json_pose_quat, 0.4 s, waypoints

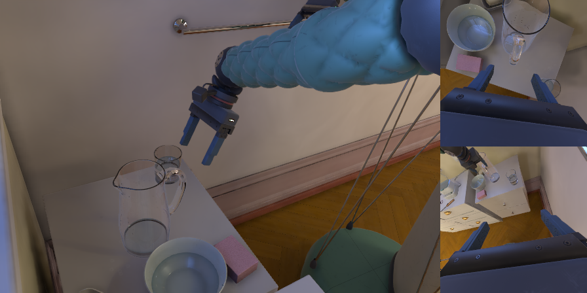R 503 -17 376, 30 69 -66, 83 -52 -18, 110. L 581 530 220, 21 41 -89, 90 -44 1, 80. Camera 285 1101 684, 31 -76 -57, -90 -43 8
{"right": {"position": [0.503, -0.017, 0.376], "rotation": [0.267, -0.813, -0.408, -0.317], "gripper": 0.110}, "left": {"position": [0.581, 0.530, 0.220], "rotation": [0.121, -0.825, -0.514, -0.200], "gripper": 0.080}}

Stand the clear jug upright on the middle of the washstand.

{"left": {"position": [0.578, 0.524, 0.238], "rotation": [0.122, -0.825, -0.514, -0.199]}}
